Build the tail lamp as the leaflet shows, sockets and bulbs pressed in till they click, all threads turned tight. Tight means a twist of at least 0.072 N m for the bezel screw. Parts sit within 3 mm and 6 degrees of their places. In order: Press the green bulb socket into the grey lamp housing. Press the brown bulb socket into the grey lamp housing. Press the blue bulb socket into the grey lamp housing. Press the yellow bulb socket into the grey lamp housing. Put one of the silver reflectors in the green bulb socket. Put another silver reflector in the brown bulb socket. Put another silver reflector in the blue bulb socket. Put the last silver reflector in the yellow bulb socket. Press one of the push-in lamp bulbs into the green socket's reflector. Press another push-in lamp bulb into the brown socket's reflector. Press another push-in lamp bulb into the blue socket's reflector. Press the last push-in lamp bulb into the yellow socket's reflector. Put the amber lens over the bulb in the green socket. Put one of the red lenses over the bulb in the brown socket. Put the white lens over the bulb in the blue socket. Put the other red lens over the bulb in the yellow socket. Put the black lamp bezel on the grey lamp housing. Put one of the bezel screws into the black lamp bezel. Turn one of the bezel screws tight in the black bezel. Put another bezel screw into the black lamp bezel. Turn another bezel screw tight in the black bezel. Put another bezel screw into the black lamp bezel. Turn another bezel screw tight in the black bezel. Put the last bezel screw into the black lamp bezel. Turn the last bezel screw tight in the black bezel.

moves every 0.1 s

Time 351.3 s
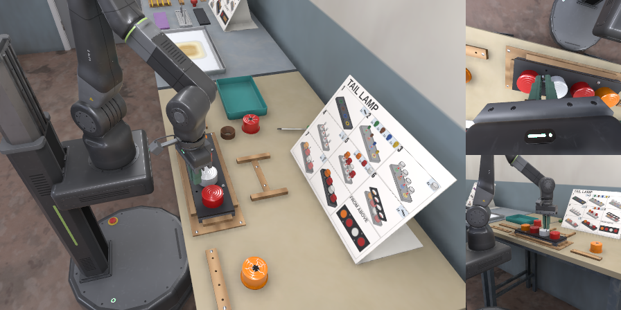C543 R476669404500600500444501583007e426544444

R498518510500494500500
R500513502
hold
hold
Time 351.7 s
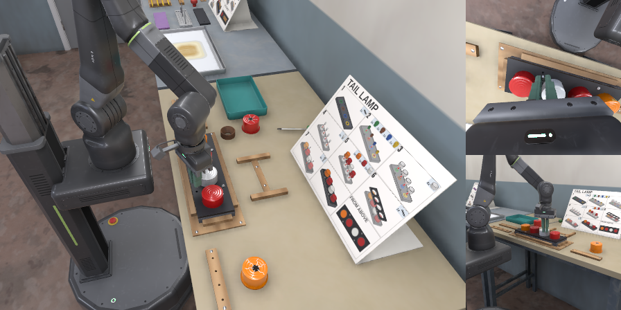C543 R475673405500600500442500581007e429544443

hold
R500501500
R500503500
hold
R499501501
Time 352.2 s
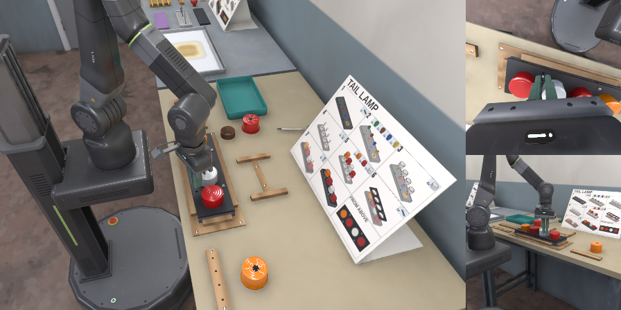C543 R476674405500600500442500581007e430545443

hold
hold
R499503500
R499506500
R499507500
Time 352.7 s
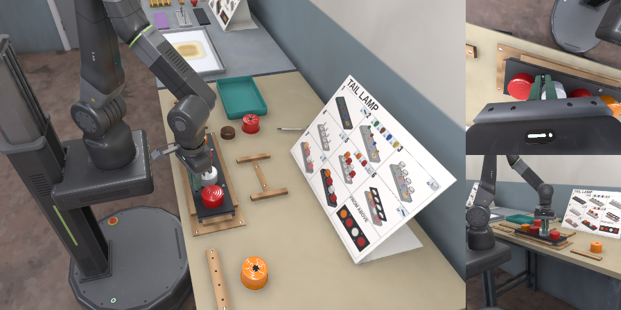C543 R475676405500600500442500581007e431545442

R499507500
R499507501
R500507501
R500506501
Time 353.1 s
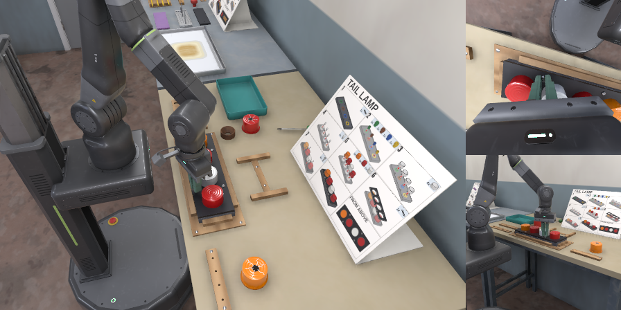C543 R475679405500600500442500581007e433546441

R499506501
R499504501
hold
hold
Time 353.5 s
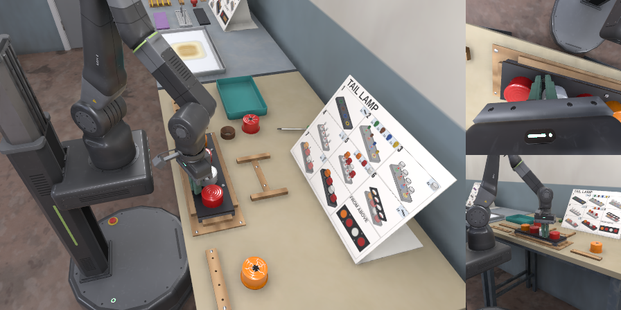C543 R475681405501600500442501581007e435546440

R499500501500522500500
R500500501501545500500
R500500501501553500500
R500500501500553500500
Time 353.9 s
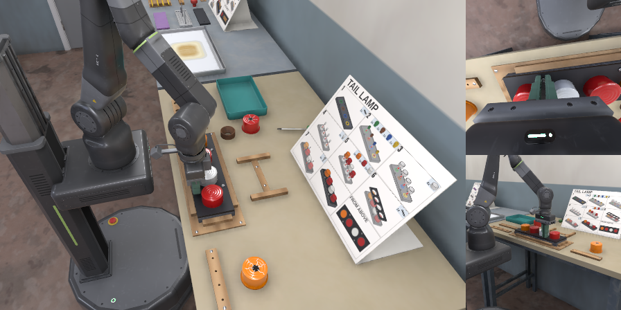C543 R475681405501600500490500600007e435547440

R500500501500553500500
R500500501501553500500
R500500501501553500500
R500500501500553500500
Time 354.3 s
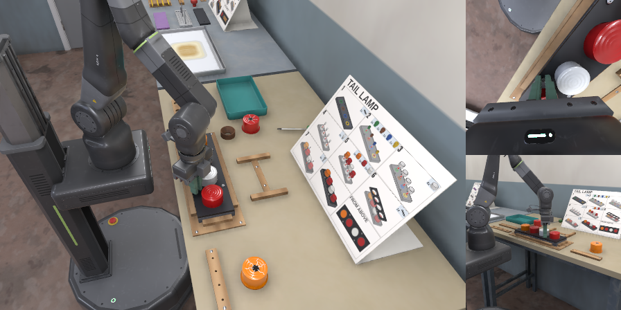C543 R475681405500600500564500577007e435547440

R501500500500554500500
R501500500500554500500
R500500500500553500500
R500500500500553500500
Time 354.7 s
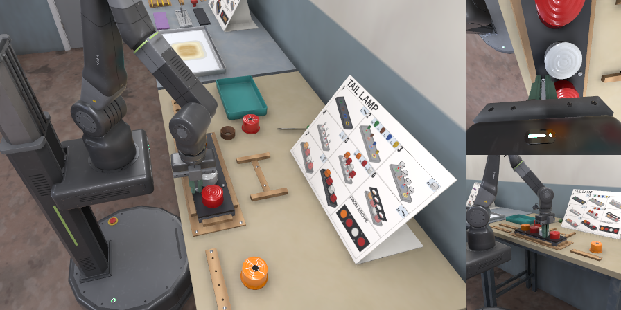C543 R475681405500600500600500508007e435547440

R500500500500553500500
R500500500500553500500
R500500500500554500500
R500500500500554500500
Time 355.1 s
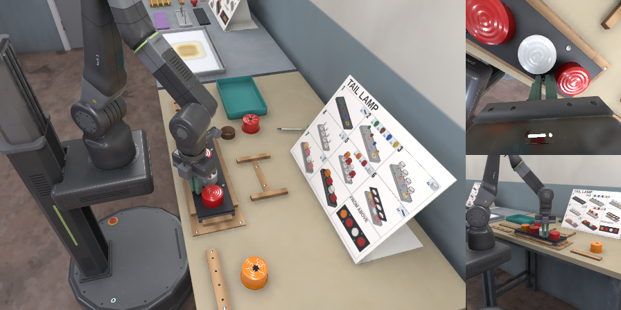C543 R476681405500600500575500434007e435547440

R500500500500553500500
R499500500500553500500
R499500500500553500500
R499500500500550500500
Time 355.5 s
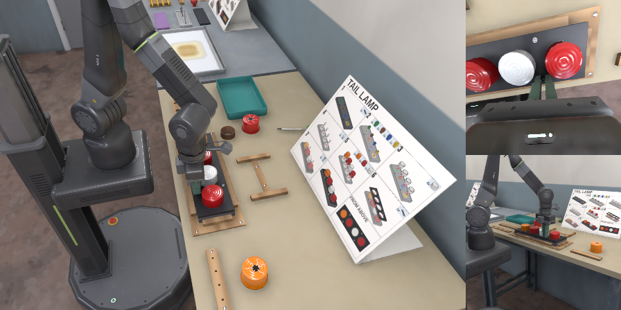C543 R476681405501600500506500400007e435547440

R499500500500531500500
R499500500500511500500
hold
hold
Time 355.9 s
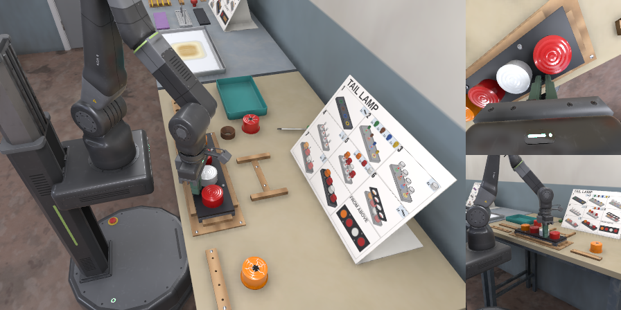C543 R476681405501600500477500403007e435547440

R499500500500500500510
R499500500500500500507
hold
hold
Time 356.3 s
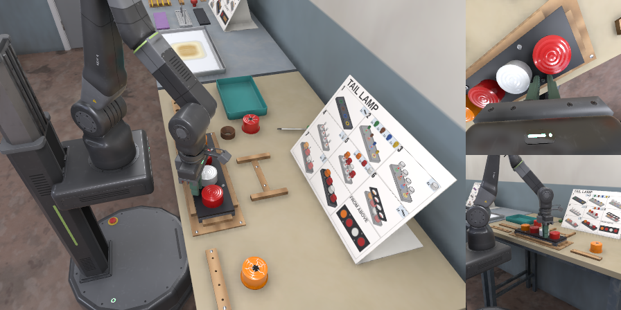C543 R475681404501600500477500403014e435547440

R499500500500495500500
R500499501500476500500
R500499501500456500500
R499499501500446500500
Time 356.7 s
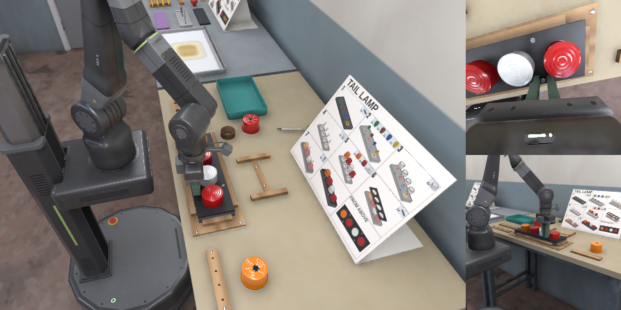C543 R475681404500600500521500402014e435547440

R499500501500444500500
R500500501500444500500
R500500500499444500500
R499499500499444500500
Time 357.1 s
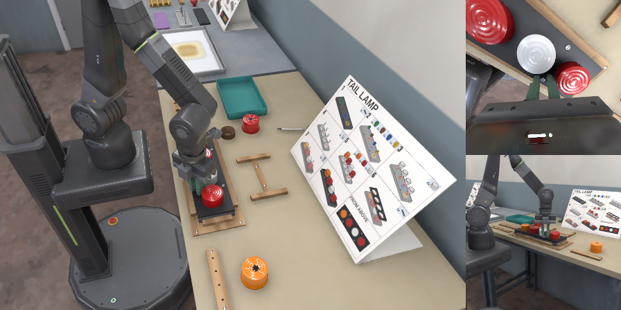C543 R475681404500600500587500450014e435547440

R499499501500444500500
R500499501500444500500
R500500501500444500500
R499500501500444500500
